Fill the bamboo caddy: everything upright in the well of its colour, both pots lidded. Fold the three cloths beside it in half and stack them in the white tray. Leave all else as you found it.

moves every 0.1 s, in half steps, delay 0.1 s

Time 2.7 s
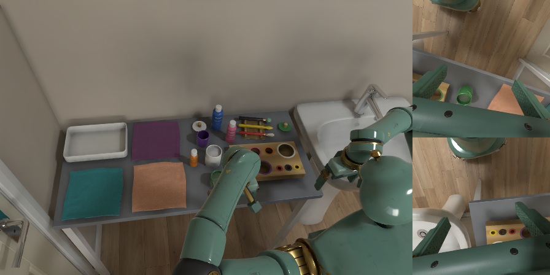C552 R614707368500600500404500473110e674669406 L531707348500600500404500472110e505647281

hold
L501500498 B501502500
B504507500
B507513500
L497500501 B511520500
R499498497 B514527500
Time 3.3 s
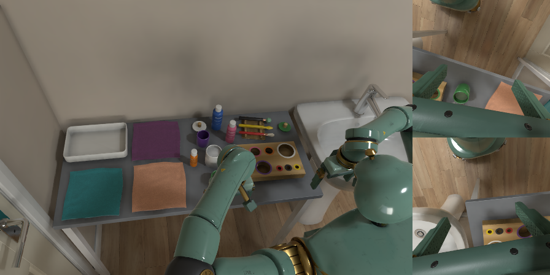C552 R610707369500600500404500473110e670669407 L526707349500600500404500472110e502647281

B517532500
B519537500
B521541500
B523543500
B525545501
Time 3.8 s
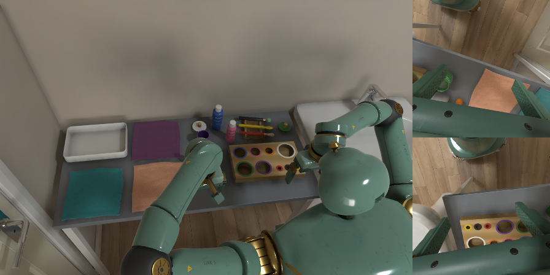C552 R589707373500600500404500473110e651669411 L505707353500600500404500472110e482647285

B525546501
B524546500
B523545500
B522542500
B521538500
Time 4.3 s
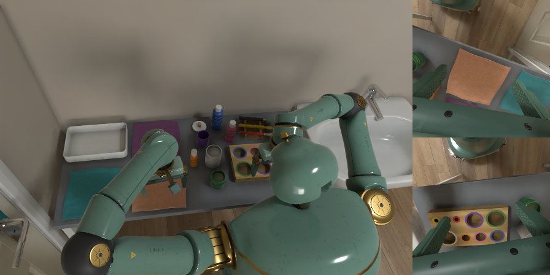C552 R561707379500600500404500472110e624669417 L478707359500600500404500471110e455647291

B518534500
B515529500
B512522500
B509516500
B505509500
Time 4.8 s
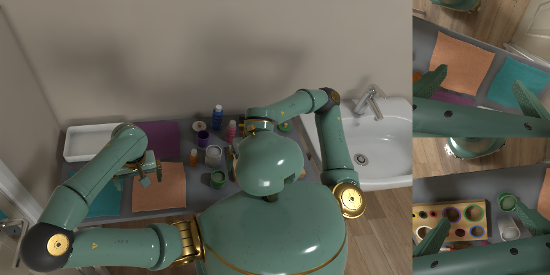C552 R544707383501600500404500472110e605669421 L461707363500600500404500471110e437647295

hold
hold
hold
R500500500
hold
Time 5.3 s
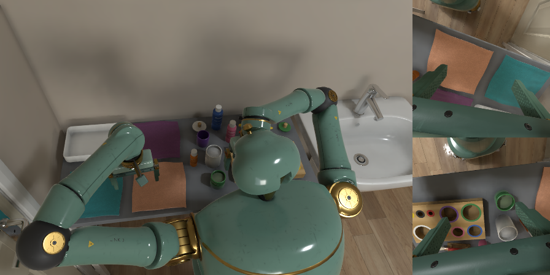C552 R543707383500600500404500472110e602669422 L460707363500600500404500471110e434647296

hold
R496502505500504500500
R491506512500510500495
R486512520500514500500
R480514524500518500495
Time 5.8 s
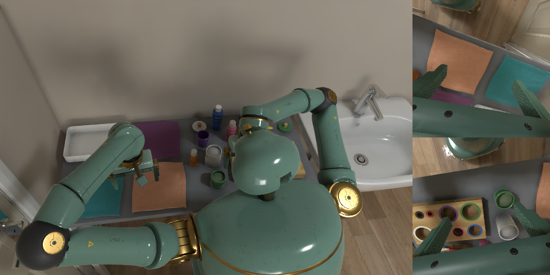C552 R542708385500600500403500477105e602669422 L460707363500600500404500471110e434647296

R474518533500524500500
R470522538502530501495
R468524543502532501500
R465524544502532501495
R465526544502532501500
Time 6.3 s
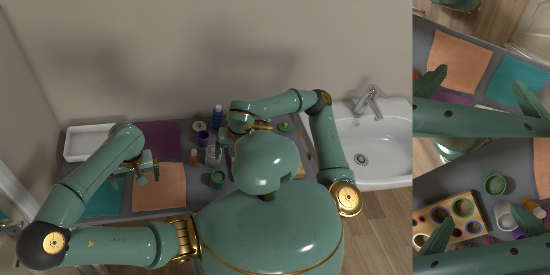C552 R534714395501600500400501502090e600672423 L460707363500600500404500471110e434647296

R466526542502532501495
R468524543501532503500
R469522539501530503497
R473518535502526501500
R478514528502520501500
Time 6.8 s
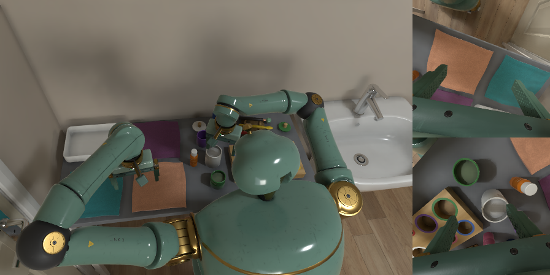C552 R525721407500600500405500531082e595677423 L460707363500600500404500471110e434647296

R484512519502516501500
R488508513500510500500
R495502507500506500500
R499500502502502501497e499510502
R500500500502500501497e499508502
